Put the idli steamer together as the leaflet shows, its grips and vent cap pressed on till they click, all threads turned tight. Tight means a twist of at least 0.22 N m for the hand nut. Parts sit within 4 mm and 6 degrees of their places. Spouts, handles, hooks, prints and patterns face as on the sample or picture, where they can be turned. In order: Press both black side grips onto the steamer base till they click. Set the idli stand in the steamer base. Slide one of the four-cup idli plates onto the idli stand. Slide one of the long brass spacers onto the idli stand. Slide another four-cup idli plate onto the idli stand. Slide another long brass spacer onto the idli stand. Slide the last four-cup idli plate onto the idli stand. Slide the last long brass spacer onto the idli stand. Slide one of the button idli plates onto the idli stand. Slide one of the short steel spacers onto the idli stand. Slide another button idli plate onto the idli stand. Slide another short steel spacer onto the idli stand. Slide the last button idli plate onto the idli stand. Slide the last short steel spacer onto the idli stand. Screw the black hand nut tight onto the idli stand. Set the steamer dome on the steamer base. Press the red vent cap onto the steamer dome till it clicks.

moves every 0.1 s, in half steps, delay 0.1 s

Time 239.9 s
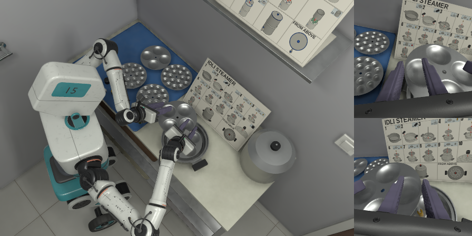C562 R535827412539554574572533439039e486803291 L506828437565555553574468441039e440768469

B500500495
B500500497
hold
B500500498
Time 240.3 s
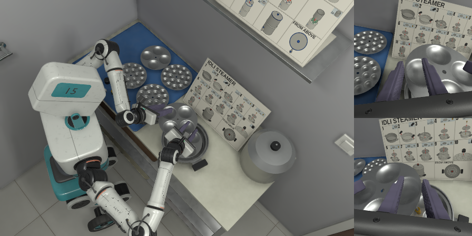C562 R535827410540554574571533437039e485803290 L507828435566555552573468440039e441768468

B500500496
B500500493
B500500491
B500500489
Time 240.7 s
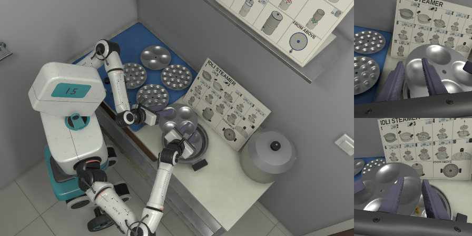C562 R535827409541554573570533437039e483803289 L507828434567555551572468439039e441768468

B500500487
B500500486
B500500485
B500500484
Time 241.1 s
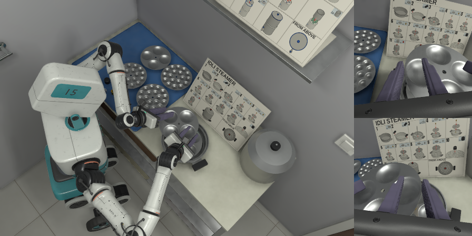C562 R535827403544554572567533434039e479803286 L509828429569555548570468436039e444768466

B500500484
B500500484
B500500484
B500500484
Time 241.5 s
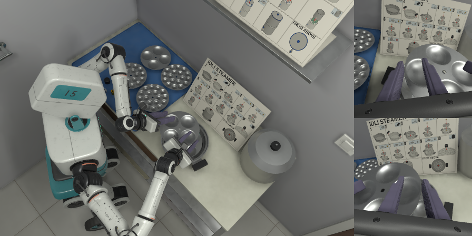C562 R536827397547554570564533431039e474803282 L510828424571555545567468433039e448768463

B500500485
B500500486
B500500488
B500500490
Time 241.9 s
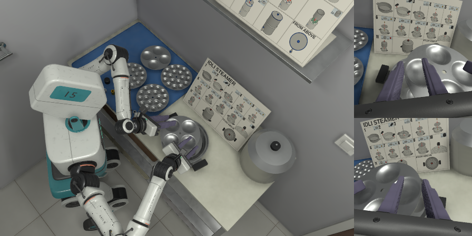C562 R536827389551554567560533427039e467803278 L512828418573555541563468429039e451768460

B500500492
B500500494
hold
B500500499
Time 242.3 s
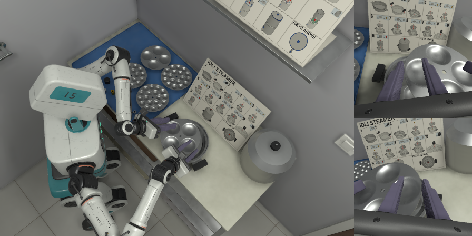C562 R535827386552554566559533426039e465803276 L512828415574555539562468428039e453768459

B500500498
B500500496
B500500494
B500500492
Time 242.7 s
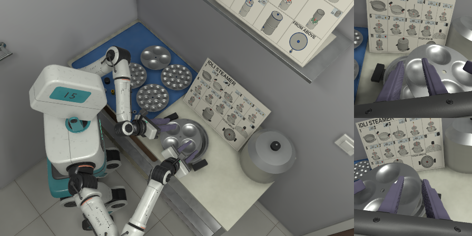C562 R535827385553554565558533426039e464803276 L512828415574555539561468428039e453768459

B500500489
B500500487
B500500486
B500500485
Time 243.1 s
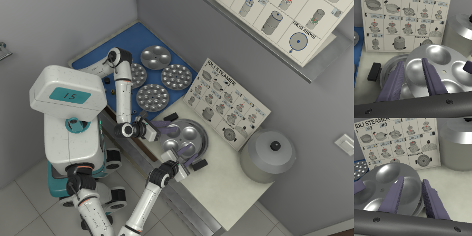C562 R535827381555554564556533424039e461803274 L513828411575555536559468426039e455768457

B500500484
B500500484
B500500484
B500500484
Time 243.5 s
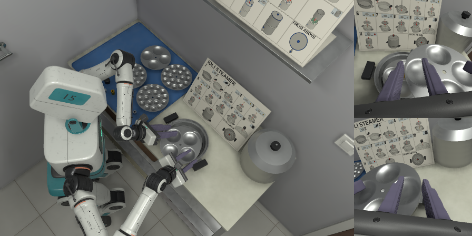C562 R534827374558554561552533421039e455803271 L514828405577555533555468423039e458768454

B500500484
B500500485
B500500486
B500500488
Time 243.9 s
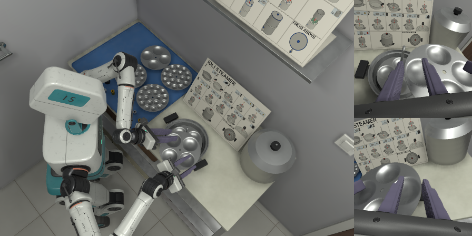C562 R533827367561554558548533419039e447803268 L514828399579555529551468420039e461768451

B500500490
B500500492
B500500494
B500500496
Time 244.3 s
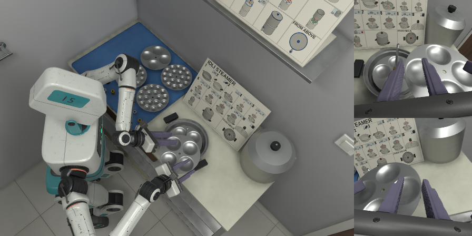C562 R532827363563554556545533417039e444803266 L514828395580555526549468419039e463768449

hold
hold
hold
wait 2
R496502540 L511498511
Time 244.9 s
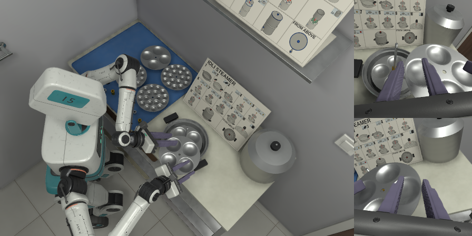C562 R532827362563554556545533417039e443803266 L514828395580555526548468418039e463768449

R503504563 L518498536
R508504579 L523500551
R509502583 L524500555
R509502585 L524500557
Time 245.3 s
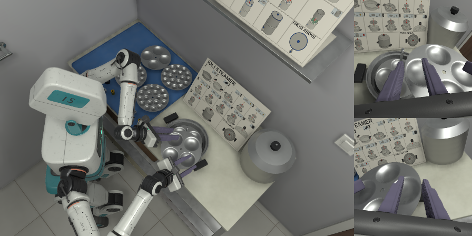C562 R535828373563555556545533417039e453798273 L517828405580555526548468418039e463768461

R507504587e553472552 L524500559
R507504587504494500500e549472553 L524500559
R507502585 L524500557
R508502581 L523500553
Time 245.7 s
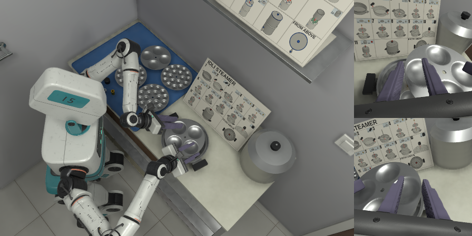C562 R539829386563555556545533417039e462793282 L521829419580555525548468418039e462769473

R506502577 L521500548e482508556
R500502560 L517502532
R493504544 L511502513
R491510527 L506508499
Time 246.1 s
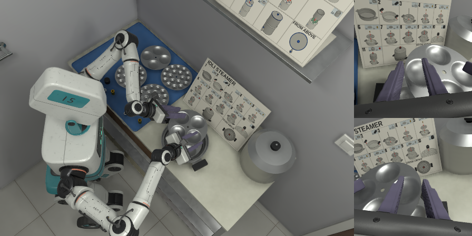C562 R542830399563555556545533417039e470790293 L525830432580555525548468419039e459771486

R490514521 L505512490
R488516517 L505512488
R486516517 L505512488
R488514517 L503512488
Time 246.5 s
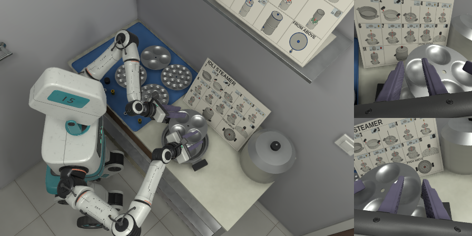C562 R543833400563554556545533417039e471792293 L525833432580555526548468418039e460773486

R488512517 L503510486
R488510517 L505506486
R488508515 L505504486
R488506515
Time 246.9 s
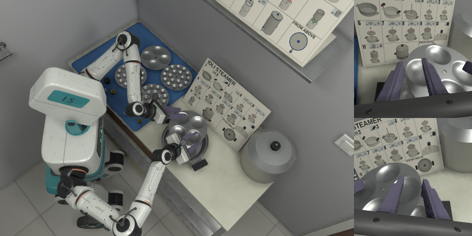C562 R543835400563554556545533417039e472793293 L525835432580555526548468419039e461774485

L503498488
hold
hold
R490502515 L505498488
L505500490
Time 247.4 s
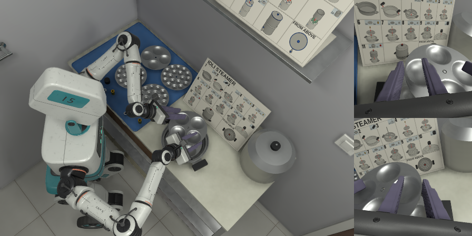C562 R542836400563554556546533417039e472794293 L525836432580555525548468418039e461774485

R490502515
R488502515 L503500490
R486502515 L501498488
R487502513 L501498486
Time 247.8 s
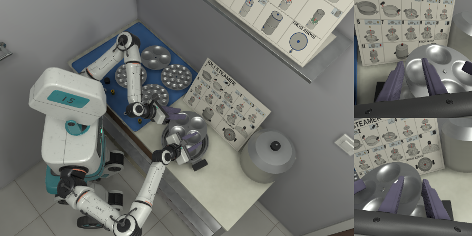C562 R542836400563554556546533417039e472794293 L525837432580555525548468418039e461774485

R489500511e500494504
R491500513 L505496486
R493500513 L507496489
R492500515 L507498491
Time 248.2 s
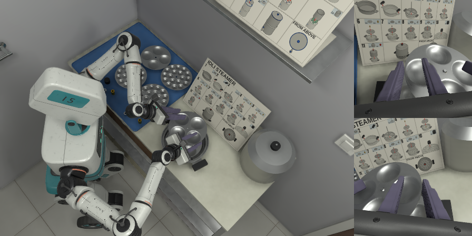C562 R542836400563554556546533417039e472793293 L525837432580555525548468418039e462774485

R492500517
R490502517 L505496492
R486502517 L503496492
L501496490
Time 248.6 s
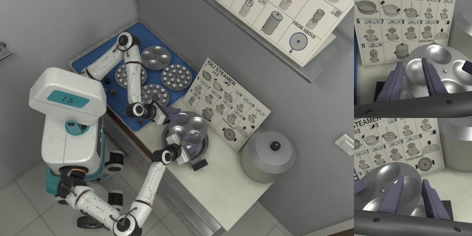C562 R543836400563554556546533417039e472793293 L525837432580555525548468418039e462774485

R486500515 L499496488
R487500513
R487500511 L503496486
R489500509 L504496484
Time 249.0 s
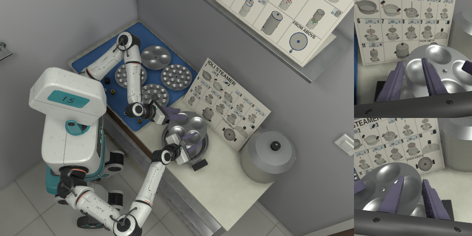C562 R542837400563554556545533417039e472794293 L525837432580555525548468418039e462774485

R491500511 L506496485
R493500511 L507496487
R493500513 L507496489
R492502515 L507496491
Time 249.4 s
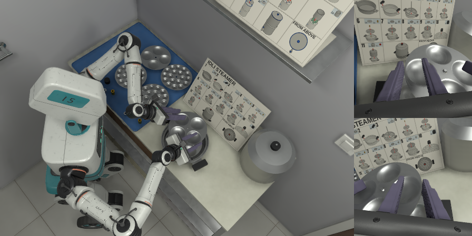C562 R543837400562554556546533418039e472794292 L525837432580555525548468418039e462774485

R490502515 L505498490
R488504517 L503500490
L501498490
hold
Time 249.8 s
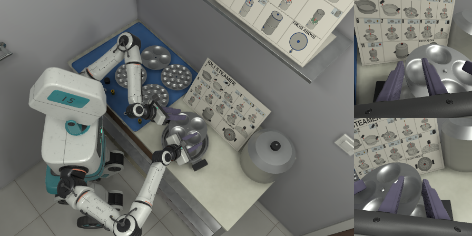C562 R543837400563554556546533417039e472794293 L525838432580555525548468418039e462775485

hold
hold
R488524515 L505518490e505504494
R488548515 L505544490
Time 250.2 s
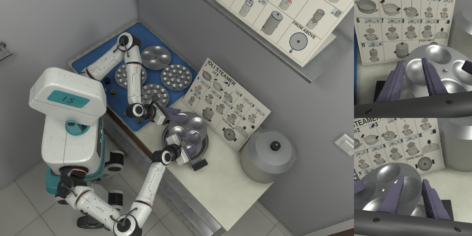C562 R543837400563554556546533417039e472794293 L525838432580555525548468419039e462775485

R489564513 L505558488
R489568513e514536503 L503564488
R489570513e514540503 L503566488
R488570515e515548506 L503566490
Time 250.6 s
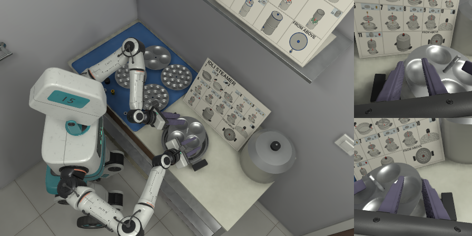C562 R543851400563554556546533417039e474801293 L525852432580555525548468418039e467780482

R488570515e514546505 L503566488
R488564515 L503560488e527546489
R488548515 L503544488e522548500
R488532515 L505528490e514536503
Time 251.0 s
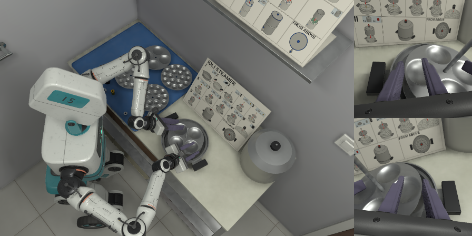C562 R543866400563554556546533417039e477811293 L525866432580555525548468418039e473788479

R491518511 L503514492e508522505
R493510507 L501506494e502508504
R496504500 L498500500e497502508
R501502494 L497498506
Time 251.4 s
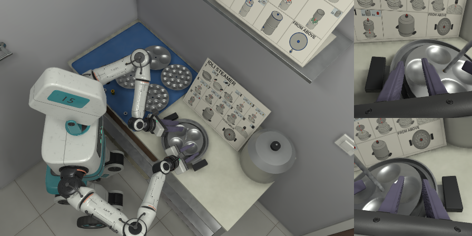C562 R542869400562554557546534418038e477814293 L525870432580554525547467418038e475794479

R505500488 L495498510
R507500487 L493500511
R505500490
hold
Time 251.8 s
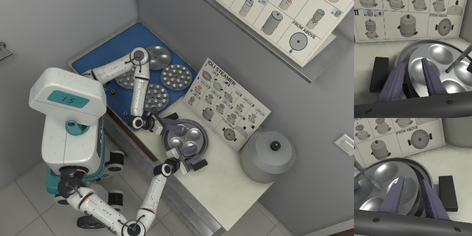C562 R543870398561554558547534419038e476814291 L523870434581554523546466418038e474794482

R500500500
hold
hold
hold
R502478496 L497478506
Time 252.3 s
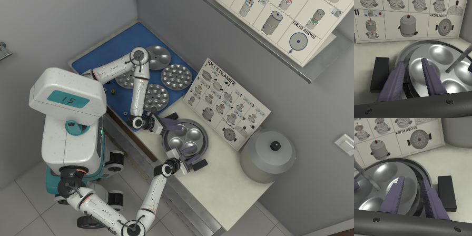C562 R543869398561554558547534419038e476814291 L523870434581554523546466418038e474794482

R505456492 L493456509500500500494
R503454490 L483456512
R503466492 L477470512500498502500e482476514
R504480496 L473486509497492508500e489482507
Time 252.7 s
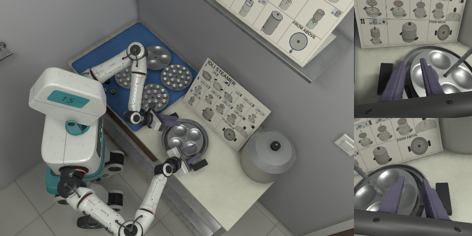C562 R544861396561554558547534419038e474808290 L520861437580555524547466418032e470788486

R502490498 L467500509496488516500e494490503
L451512511496484522500e498494502
L434518515495482526500e498496502
R500500500 L426520516495482528500e498500504
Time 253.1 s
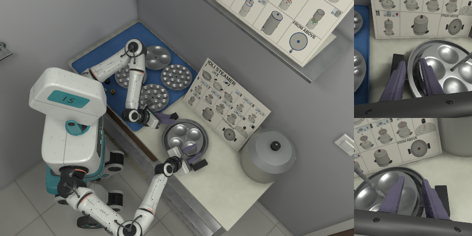C562 R544859396561554558547534419038e474807290 L511862438570565529558470424032e469787487

L424520516495480528500e497502506
L422520514495480528500e499504506
L422520514495480528500e499504508
L422520514495480528500
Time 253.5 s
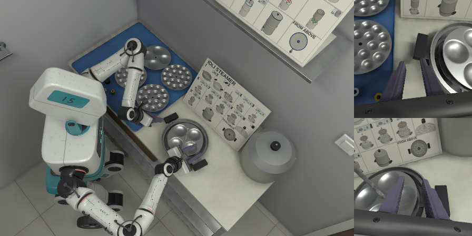C562 R545859396561554558547534419038e474807290 L494867442551579535574481435032e468787488

L424520514495480528500
L428516513495482526500
L437514509496484522500
L453510507496488516500
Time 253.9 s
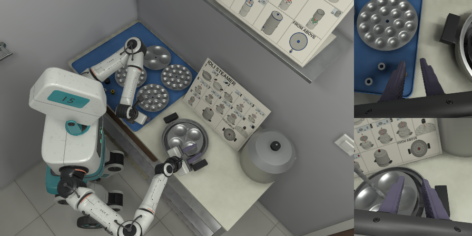C562 R544859396561554558547534419038e474807290 L478871445529588537584495447032e468789491

L469508505497492512500
L484504502
hold
hold
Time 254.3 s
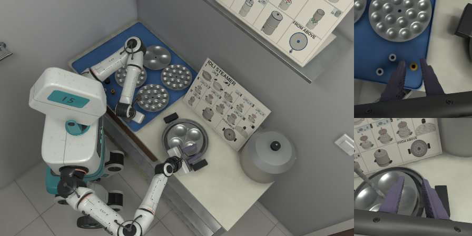C562 R544859396561554558547534419038e474807290 L472872446521591537587500451032e468791492

hold
L502518502
L502534504
L502542502
L500540500e513520491
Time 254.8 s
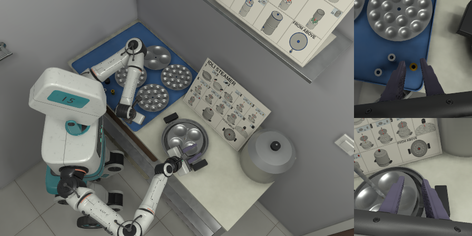C562 R544859396561554558547534419038e474807290 L472876446521591537587500451032e469793492

L500532500e509512493
L500522500
hold
hold
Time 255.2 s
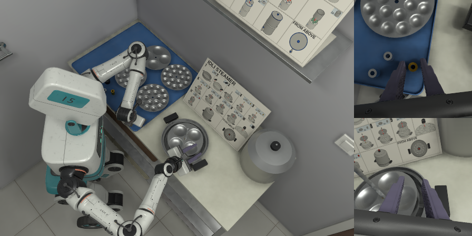C562 R544859396561554558547534419038e474807290 L472883446521590537587500451032e471796490

L500500500500500502468
hold
hold
hold
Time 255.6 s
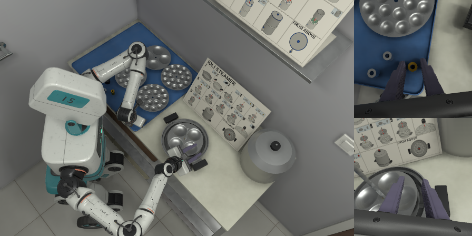C562 R544859396561554558547534419038e474807290 L472883446520591537587500451030e471797491

hold
hold
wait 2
L500472500
R498500496 L502446498
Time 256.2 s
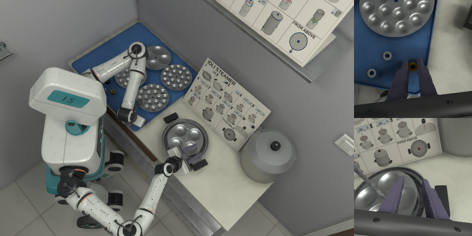C562 R545860396561554558547534419038e474807290 L472881446520591537587500451018e470795491

R493496487498500500500 L511440491
R490494477494502501500e487476491 L524446484500502500500
R484490458489502505500 L543450472500506498500
R476484441485502506500 L560448464500510498500
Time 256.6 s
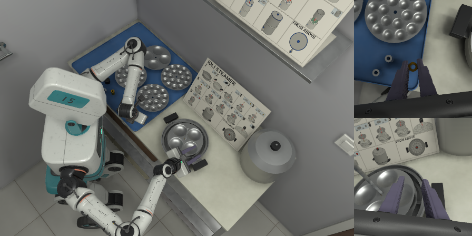C562 R543859392561556556546532417038e472804288 L476870443521591536587500450018e468790492

R471482429481502506500 L571444455500514500500
R468482424479502506500e451464465 L577442452500514500500e498462460
R468482422481502508500e449470465 L580440450500512498500e495452453
R468480422481502508500e449482467 L578438450500514496500e501466454
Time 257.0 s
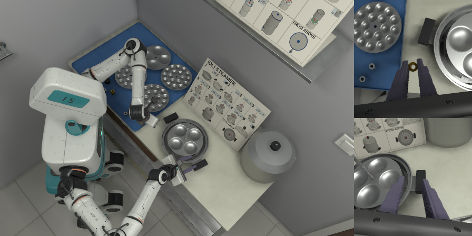C562 R536854376559566547544523413038e462797281 L492857434523591534582501442018e469785485

R468480422479502506500e451490467 L578440450500514498500e507482454
R468480422479502506500e451496469 L580440450500514498500e507488450
R468480420481502508500e451500471 L580438450500514498500
R466480422481502508500 L578440450500512498500
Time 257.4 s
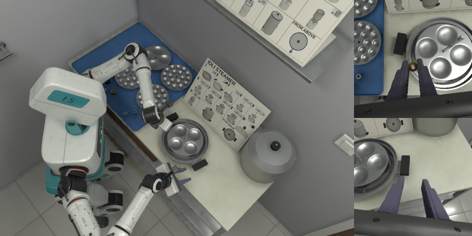C562 R529850359557574536541512410038e451794273 L509844422527591532575501434018e470779474

R470480426481504506500 L573444453498512498500
R475484435483504506500 L565452459498512498500
R481488452487502505500 L547464471500508498500
R489490469492500503500 L530478481500506496500
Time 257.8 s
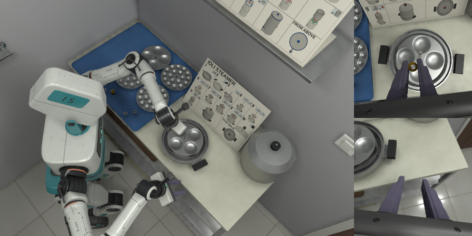C562 R522845343554581525539502408038e441797267 L525831412529591529569501428018e471778459

R494496485 L515490492
L506496499
L502500500
R502500500498500500500
